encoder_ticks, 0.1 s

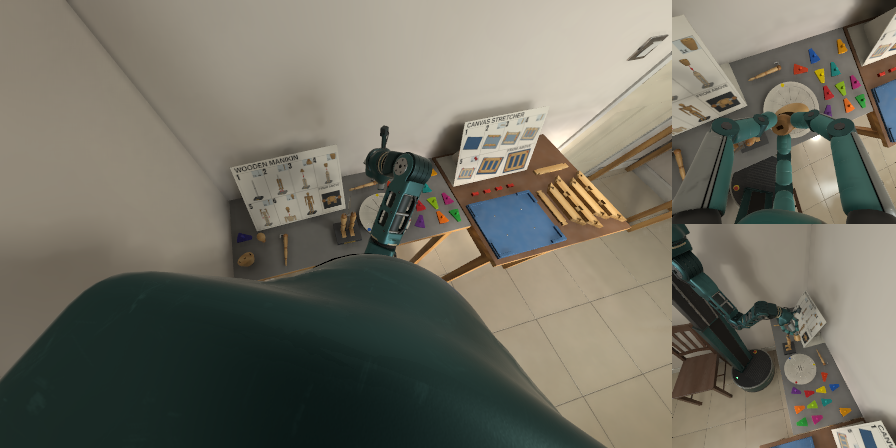R joints 0 22 112 41 -92 108, 580 76 1126, 50 3 -87, -17 -98 -14, 20, tips 0 -19 152, 16 9 151, -16 9 152. Torso joints 830. Base. Head 23 64. Camera 88 25 1704, 41 18 -90, 39 -92 0
2050,2296,3321,2513,996,3282,20,0,-19,152,16,9,151,-16,9,152,830,0,0,2048,2312,2771

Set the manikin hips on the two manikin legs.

2049,2290,3366,2576,974,3481,6,-1,-6,146,6,3,146,-3,-5,143,830,0,0,2048,2312,2771
